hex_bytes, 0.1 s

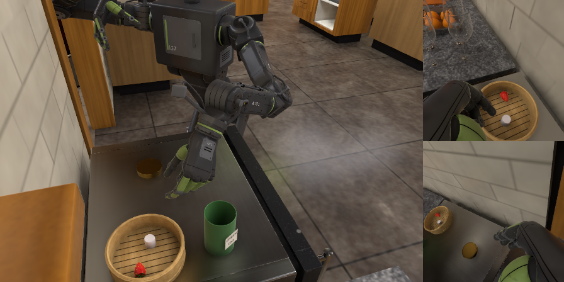R -276 299 951, 65 62 -45, -74 36 -57, 96, tips 15 -12 123, 21 106 124, 4 106 125, -13 107 122, -28 104 102. L -91 478 483, -63 77 5, -16 -20 97, 26, tips 15 -19 124, 15 -75 125, 6 -44 74, -10 -40 66, -21 -39 60. Camera 640, 0 60 80, 100 0 0

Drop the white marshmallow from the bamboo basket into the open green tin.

8008008008008008000008008008008008008008008008008008008008008008008227C184B83476D838BBB800800800800800800800800800800800800800800800
